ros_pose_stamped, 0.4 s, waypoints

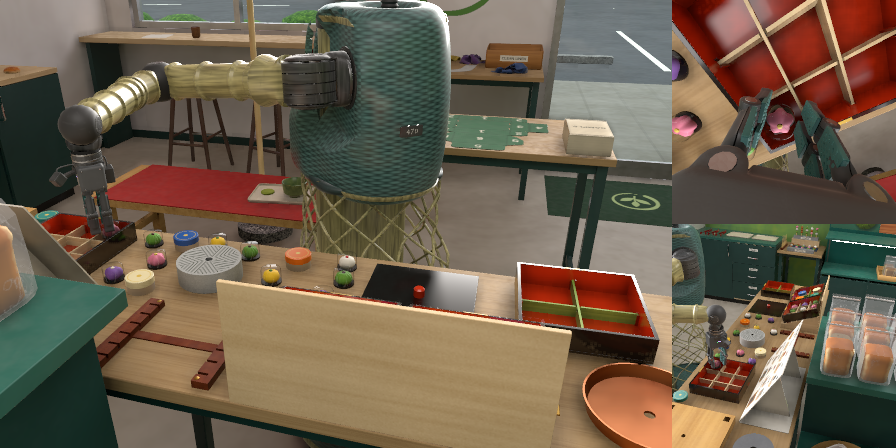R 113 -754 907, -1 0 -100, -99 -15 1, 41. Base. Camera 1458 -632 1460, -86 29 -42, 33 94 -1
pose: {position: {x: 0.1130, y: -0.7536, z: 0.9074}, orientation: {x: 0.760, y: -0.650, z: -0.004, w: 0.002}}
gripper: {position: 0.0414}
base: {forward: 0.0000, left: 0.0000, turn_left: 0.000}

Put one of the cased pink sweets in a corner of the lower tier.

pose: {position: {x: 0.1130, y: -0.7536, z: 0.8874}, orientation: {x: 0.760, y: -0.650, z: -0.004, w: 0.002}}
gripper: {position: 0.0368}
base: {forward: 0.0001, left: 0.0000, turn_left: 0.000}
